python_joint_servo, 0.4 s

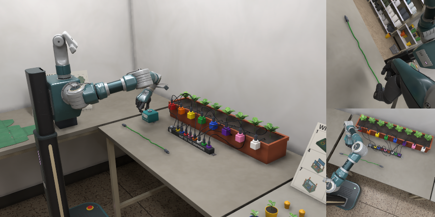R joints 102 20 -114 74 -49 107 19, 490 -68 112, -12 17 -98, -89 -45 3, 16, tips 17 25 106, 17 69 108, 7 43 74, -10 40 66, -21 39 60. Torso joints 626. Base. Camera -429 -1710 836, 51 78 -35, 83 -56 -4
arm.servo_j([1.777, 0.347, -1.988, 1.298, -0.863, 1.861, 0.338])
arm.gripper.move(0.016)
arm.move_thumb(0.017, 0.025, 0.106)
arm.move_index(0.017, 0.069, 0.108)
arm.move_middle(0.007, 0.043, 0.074)
arm.move_ring(-0.010, 0.040, 0.066)
arm.move_little(-0.021, 0.039, 0.060)
torso.move(0.626)
base.move(0.000, 0.000, 0.000)

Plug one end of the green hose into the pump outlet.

arm.servo_j([1.656, 0.467, -1.885, 1.531, -0.703, 1.510, 0.538])
arm.move_index(0.017, 0.070, 0.108)
